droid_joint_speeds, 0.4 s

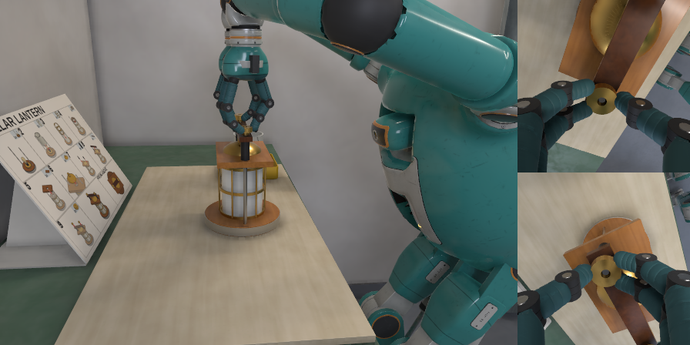R joints 140 54 -97 95 -61 83 87, 488 -72 245, 0 0 -100, -93 38 0, 18, tips 0 -18 145, 12 17 146, -12 17 146. L joints 124 51 -73 95 -72 97 -86, 484 63 246, 0 0 -100, -93 -36 0, 17, tips 0 18 145, 12 -16 146, -12 -17 146. Torso joints 410. Base. Camera 549 830 403, -11 -94 -31, -99 12 1

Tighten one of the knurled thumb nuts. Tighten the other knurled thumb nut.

[0.26, -0.03, -0.39, 0.03, 0.21, -0.22, 2.07, 0.98, 0.000, 0.000, 0.000, 0.000, 0.000, 0.000, 0.000, 0.000, 0.000, -0.14, -0.02, 0.20, 0.01, -0.10, 0.12, -2.15, 0.98, 0.000, 0.000, 0.000, 0.000, 0.000, 0.000, 0.000, 0.000, 0.000, 0.001, 0.000, 0.000, 0.000]
